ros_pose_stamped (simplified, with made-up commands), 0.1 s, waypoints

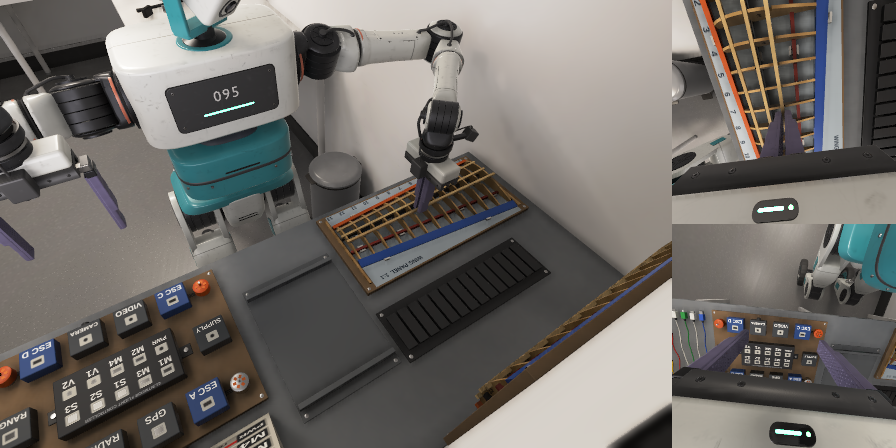R 270 -316 1052, 0 0 -100, 0 100 0, 128. L 348 369 851, 0 2 -100, 100 2 0, 5. Base. Camera 799 -117 1535, -56 30 -77, 47 88 1
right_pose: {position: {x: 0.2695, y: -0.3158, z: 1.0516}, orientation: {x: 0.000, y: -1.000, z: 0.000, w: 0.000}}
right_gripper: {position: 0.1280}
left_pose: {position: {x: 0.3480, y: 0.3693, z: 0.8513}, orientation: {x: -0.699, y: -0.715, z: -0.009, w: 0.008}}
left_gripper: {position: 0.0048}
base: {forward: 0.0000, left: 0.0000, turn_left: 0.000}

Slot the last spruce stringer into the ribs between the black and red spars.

right_pose: {position: {x: 0.2694, y: -0.3154, z: 1.0514}, orientation: {x: 0.000, y: -1.000, z: 0.000, w: 0.000}}
left_pose: {position: {x: 0.3479, y: 0.3694, z: 0.8493}, orientation: {x: -0.704, y: -0.710, z: -0.009, w: 0.008}}
left_gripper: {position: 0.0000}
base: {forward: 0.0002, left: -0.0003, turn_left: 0.000}
